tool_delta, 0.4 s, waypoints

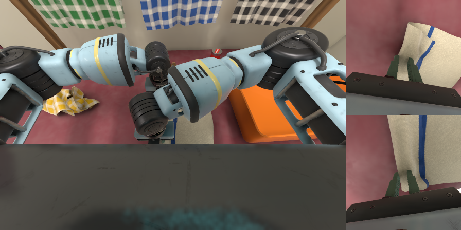R -53 430 115, 0 100 0, 100 0 1, 20. L -42 430 293, 1 100 1, 100 -1 0, 22. Base. Head 0 63. Camera 1275, 0 89 45, 100 0 0

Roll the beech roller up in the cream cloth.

R500480503500500500502 L499479502500499500499
